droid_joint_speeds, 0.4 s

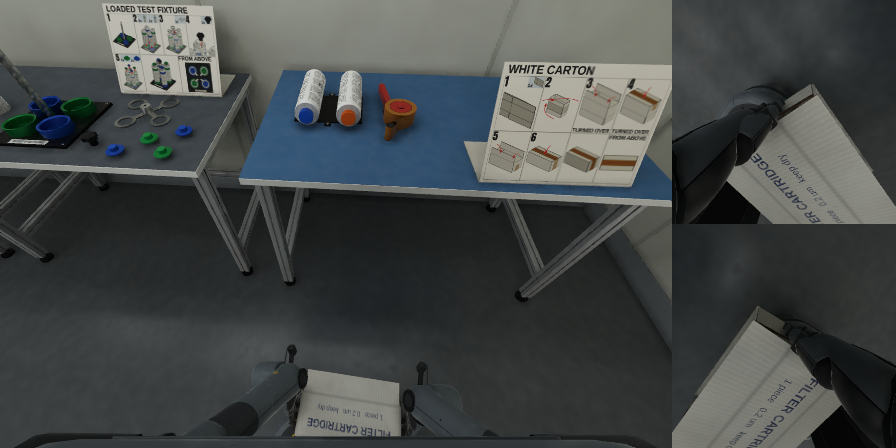R joints -8 21 -46 60 57 -40 105, 207 -126 379, 2 88 -47, -28 -44 -85, 30, tips 59 103 74, 34 145 94, 6 155 99, -22 146 94. L joints -1 6 -41 48 44 -49 95, 228 46 379, -21 -86 -46, 15 -49 86, 28, tips 58 -103 74, 33 -143 96, 6 -153 100, -22 -145 96. Torso joints 603. Base. Head 0 52. Camera 125 0 1351, 62 0 -78, 0 -100 0

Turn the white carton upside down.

[-0.16, 0.15, 0.02, 0.42, -0.20, -0.11, 0.25, 0.72, 0.001, -0.003, 0.001, -0.003, -0.004, 0.005, 0.000, -0.003, 0.006, 0.000, 0.003, 0.000, -0.18, 0.17, -0.04, 0.49, -0.12, -0.19, 0.22, 0.70, 0.000, 0.000, 0.000, 0.000, 0.000, 0.000, 0.000, -0.001, 0.000, 0.000, 0.000, 0.000, -0.001, 0.000, 0.000, 0.000, 0.00, 0.00]
